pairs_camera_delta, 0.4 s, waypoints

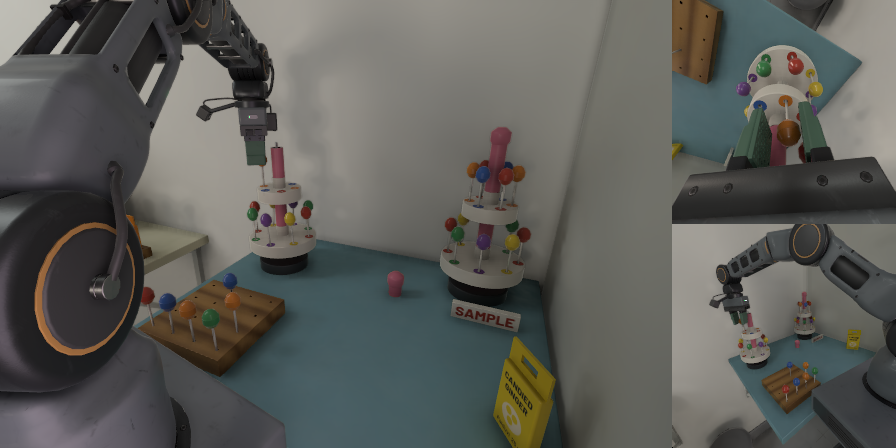R -172 -143 746, 0 95 33, -21 -32 93, 31. Base. Camera 385, -1 -93 -36

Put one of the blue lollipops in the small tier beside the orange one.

position x=-1 y=-30 z=-18 | base forward=+0 left=+0 turn_left=+0.0
